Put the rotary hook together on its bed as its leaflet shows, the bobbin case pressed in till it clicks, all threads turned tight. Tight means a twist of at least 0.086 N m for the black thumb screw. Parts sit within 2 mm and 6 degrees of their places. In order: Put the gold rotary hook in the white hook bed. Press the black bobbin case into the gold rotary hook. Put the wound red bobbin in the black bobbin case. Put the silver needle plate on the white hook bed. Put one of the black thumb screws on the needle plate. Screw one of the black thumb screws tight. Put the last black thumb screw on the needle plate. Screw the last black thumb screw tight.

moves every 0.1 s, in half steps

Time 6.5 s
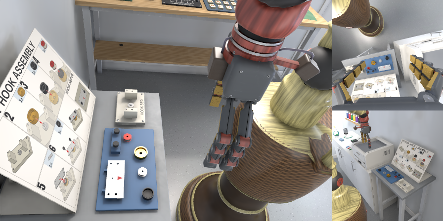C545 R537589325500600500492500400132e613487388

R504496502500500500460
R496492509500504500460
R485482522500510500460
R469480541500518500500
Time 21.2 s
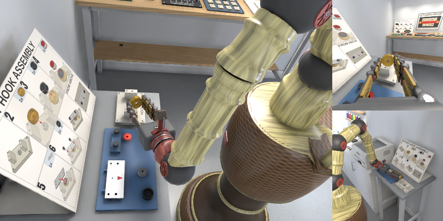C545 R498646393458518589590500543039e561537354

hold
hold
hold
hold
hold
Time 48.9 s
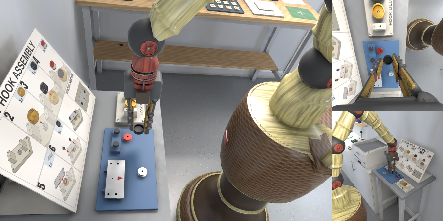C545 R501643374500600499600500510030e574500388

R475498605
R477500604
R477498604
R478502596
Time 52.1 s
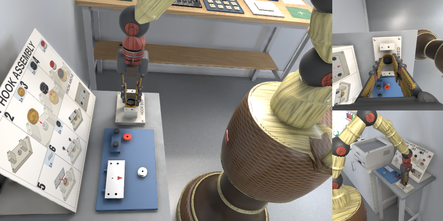C545 R492654409500600500600500510030e562508405

hold
hold
R504516502
R504510502
R504506502
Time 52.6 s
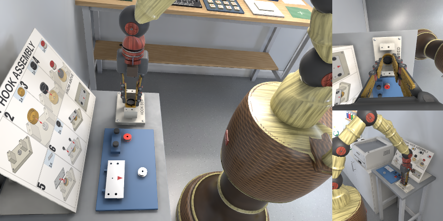C545 R492654409500600500600500510030e562508405

R504502502
hold
hold
R504496502
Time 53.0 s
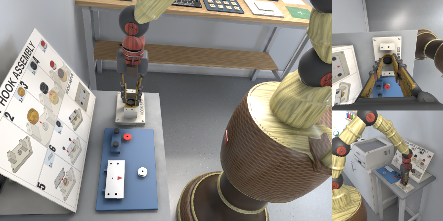C545 R492654409500600500600500510030e562507405

hold
hold
hold
R503496501500500500510
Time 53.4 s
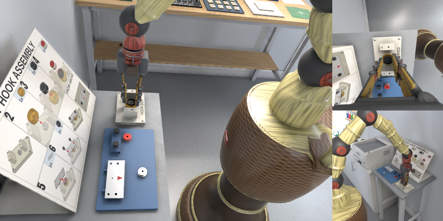C545 R492654409500600500600500510030e563507405

hold
hold
hold
hold
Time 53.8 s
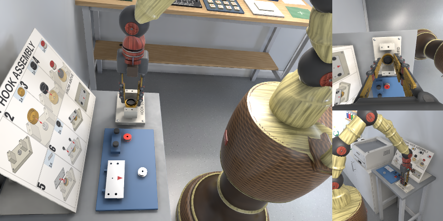C545 R492654409500600500600500510040e563507405

hold
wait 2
R502484499500504500497
R503468494500512500500
R505456476500530500500
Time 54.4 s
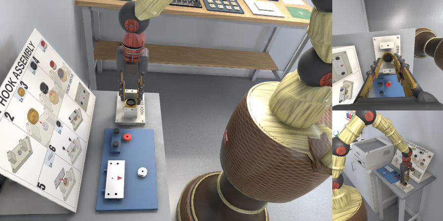C545 R492650408500600500600500504038e564506404

R508456458500550500500
R505464441500560500500
R506476431500564500500
R507490429500564500500
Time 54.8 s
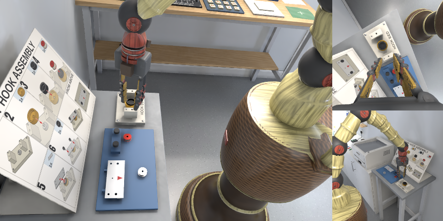C545 R493644395500600501592500462037e569502399

R507496429498564501500
R509504428497564499500
R509510432497564499500
R508522442499558498500
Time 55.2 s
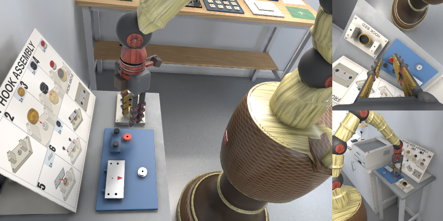C545 R494646381500600500566500425037e569503392

R504528456498550501500
R504530475498540501500
R504526491498530501500
R503516498498518501500
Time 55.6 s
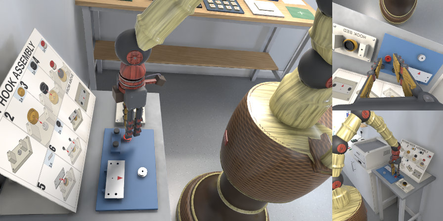C545 R494652376500600500544500410037e565506389

R503504501
R503496501500500500500
hold
R501496502
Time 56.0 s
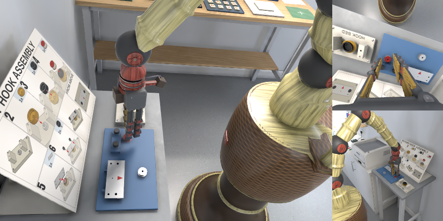C545 R495652375500600500543500410037e565506388

R501500502
R501512502
R503524501
R503530501
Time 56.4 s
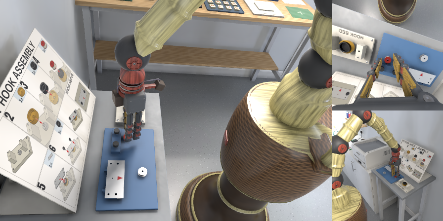C545 R494656375500600500543500410037e563508388

R503524501
R504512502
R504502502
hold
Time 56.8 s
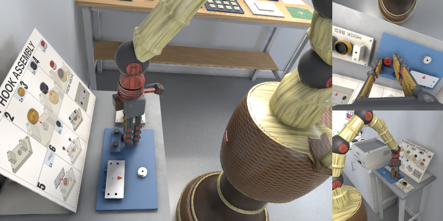C545 R494659375500600500543500410037e561510388

R501496502500500500484
hold
hold
hold
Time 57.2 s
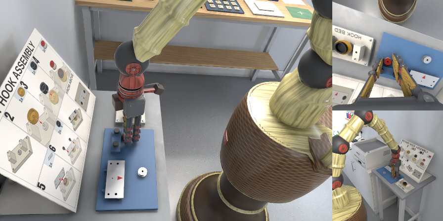C545 R494659375500600500543500410029e561510388

hold
hold
hold
R504498502498500501496
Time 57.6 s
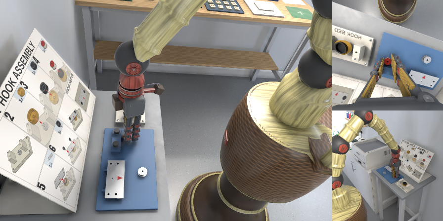C545 R494659375500600500543500410024e561510388

hold
hold
hold
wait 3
R502480503
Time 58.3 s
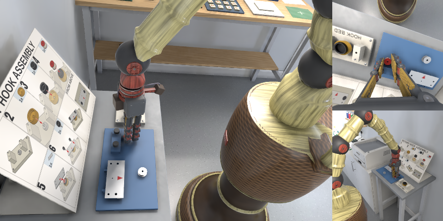C545 R494659375500600500543500410024e561510388

R501460509500496500500
R499444522500478500500
R501442537500456500500
R498452552500440500500
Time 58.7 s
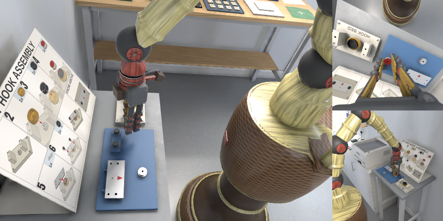C545 R494650379500600500557500418024e566505391

R495466563500434500500
R495482570500432500500
R496490572503432501500
R497494574503432501500
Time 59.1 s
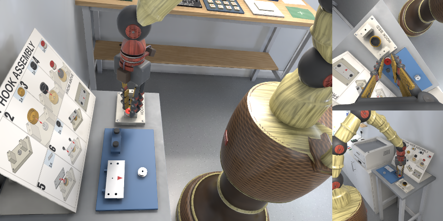C545 R493646393500600499588499453024e568503397

R498498573501434502500
R498504568500438500500
R499508561500442500500
R498512545503456501500
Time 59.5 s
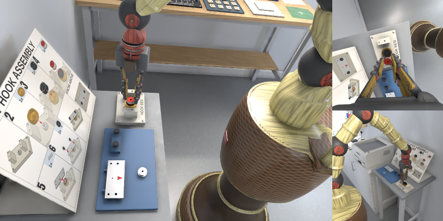C545 R492647407501600499600499496024e567504403

R499514531501472502500
R502510515501486502500
hold
hold
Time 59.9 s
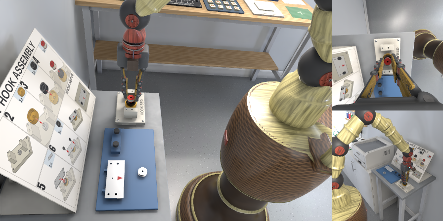C545 R492649411500600500600500510024e565505405

hold
hold
hold
R501498502
R503500501
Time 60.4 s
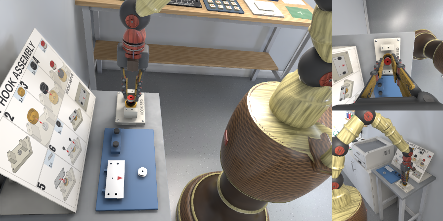C545 R491649410500600500600500510024e565505405

R503502501
R503504501
R501504502
R501506502
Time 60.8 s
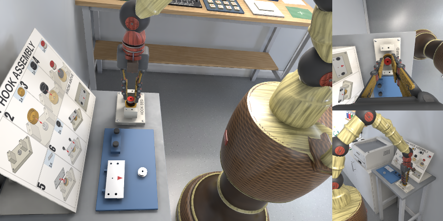C545 R491651410500600500600500510024e565506405

R504506502
R504506502
hold
hold
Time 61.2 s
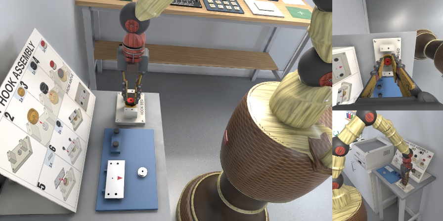C545 R491652410500600500600500510024e564507405

hold
hold
R503498501500500500510
R503498501500500500506
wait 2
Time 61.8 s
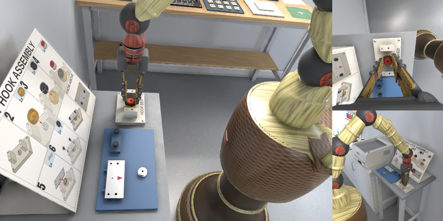C545 R492652410500600500600500510031e564507405

hold
hold
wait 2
R501480495500500500529
R502464483
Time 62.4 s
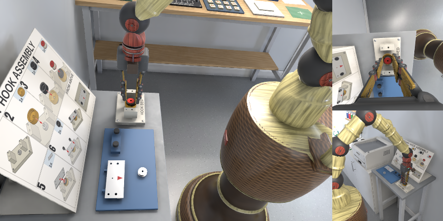C545 R491650409500600500600500510030e564506405

R499456459
R501464434
R499476410
R498488397
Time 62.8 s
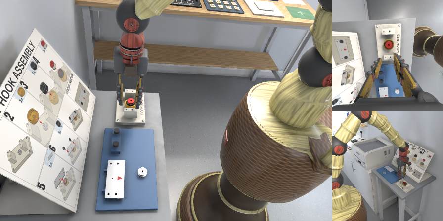C545 R491644395500600500600500509043e568503399

R498496390
R498496390
R498496390
R501496391
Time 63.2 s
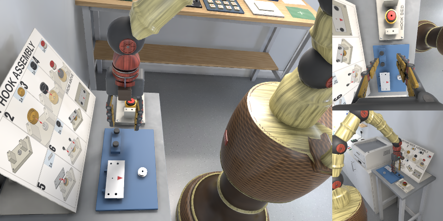C545 R490644371500600501600500509059e567504389

R501498391
R499498392
R498502397
R499506408
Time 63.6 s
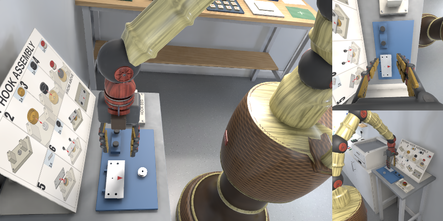C545 R490645349500600501600500509059e566507378

R501514426
R501522442
R500528465
R502528483
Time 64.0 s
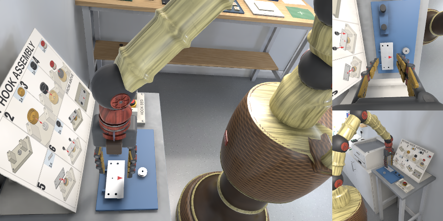C545 R489650338500600501600500509059e563512371

R501516495
hold
hold
hold
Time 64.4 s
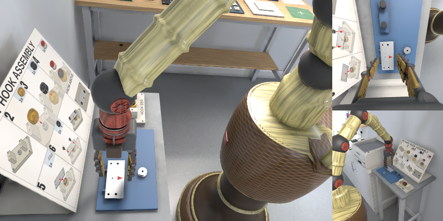C545 R490652338500600500600500510059e562513370

hold
hold
R501508502
R501518502
R501526502
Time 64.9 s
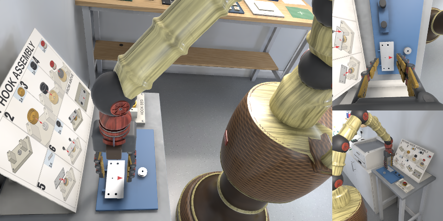C545 R490654338500600500600500510059e561514370

R500524500
R501520502
R501514502
R501506502
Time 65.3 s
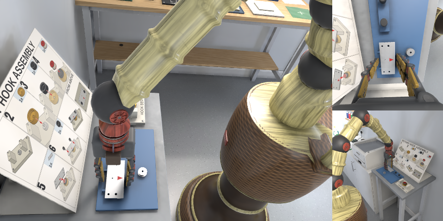C545 R489659337500600500600500510059e559517369

R503500501
hold
R504496502500500500484
hold
hold
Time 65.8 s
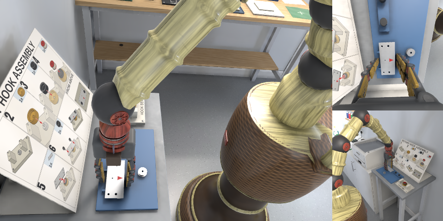C545 R489659337500600500600500510059e558517369

hold
hold
hold
hold
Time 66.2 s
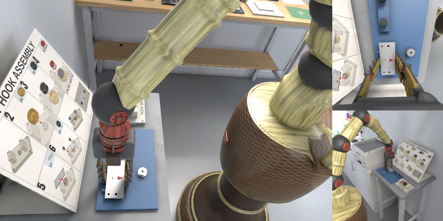C545 R489660337500600500600500509048e558517369

hold
hold
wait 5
R502476503
R503456510
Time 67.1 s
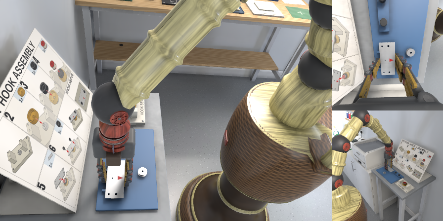C545 R489659338500600500600500509048e559516369

R503436526
R507434547
R504444574
R504464597
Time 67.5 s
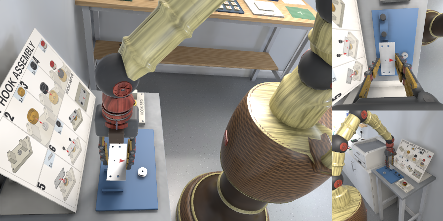C545 R490647346500600500600500510048e565509376

R505484611
R506492613
R507496614
R508496616
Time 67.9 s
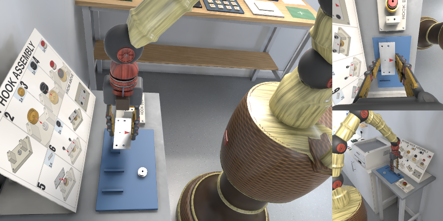C545 R490645369500600499600500510048e567505387

R508496616
R507496614
R505498608
R506500598
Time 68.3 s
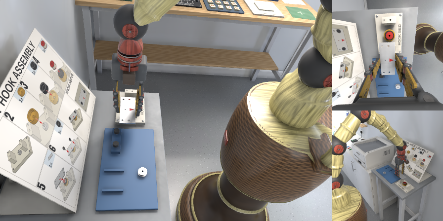C545 R491645392500600499600500510048e568504397

R506502585
R504506570
R504512551
R503516533
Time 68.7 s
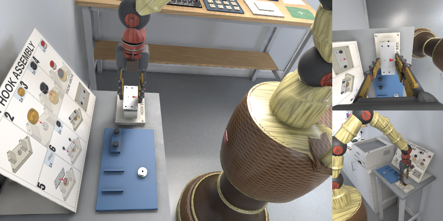C545 R492647407500600499600500509048e567505403

R503510517
hold
hold
hold
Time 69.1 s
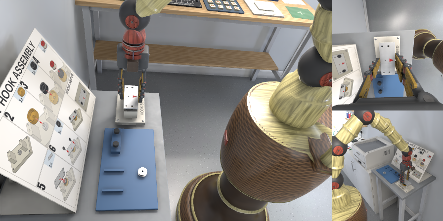C545 R492649409500600500600500510048e566505404

hold
R501500502
R501502502
R503504501
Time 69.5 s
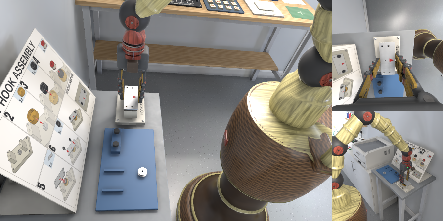C545 R492649409500600500600500510048e566506404

R503502501
R504504502
R502504503
R501504502
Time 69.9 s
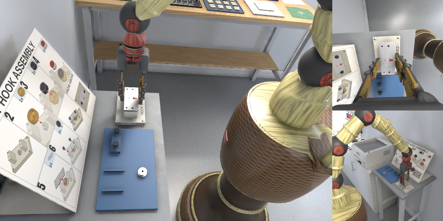C545 R492651409500600500600500510048e565507404

R501504502
hold
hold
hold
R503496501500500500510
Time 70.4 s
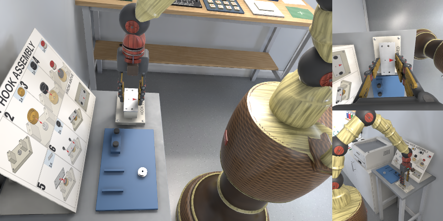C545 R492652409500600500600500509048e565507404

R503496501500500500509
hold
hold
hold
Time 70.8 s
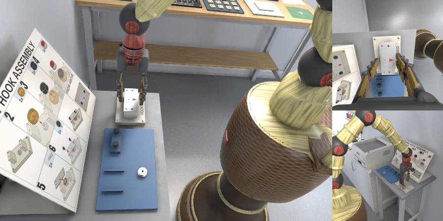C545 R492652409500600500600500509057e565507404

hold
hold
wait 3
R503480501500496500473
R501464497500492500500
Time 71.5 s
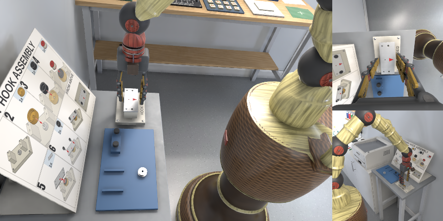C545 R492650409500600500599500511057e565507404

R496446486500488500500
R496444470500482500500
R489448446500478500500
R484462428500474500500
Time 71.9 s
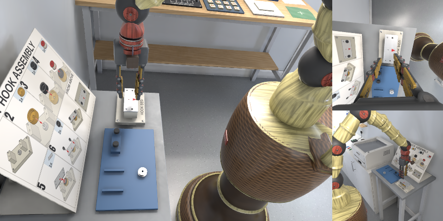C545 R490640400500600501597500524036e570503401

R480480414500472500500
R480498410499472498500
R484514417497474499500
R487526434498476501500
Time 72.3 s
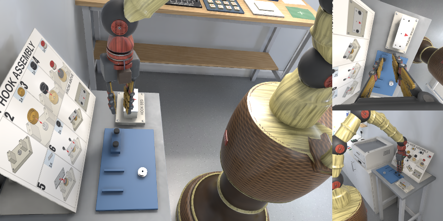C545 R486641382501600501590499543030e567504393

R493536456498480501500
R496542473498484501500
R500538488498488501500
R500528496498490501500
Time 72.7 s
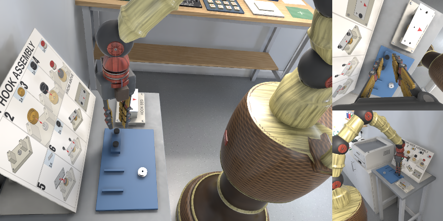C545 R484649377501600501585499552030e562509389

R502514499
hold
hold
hold
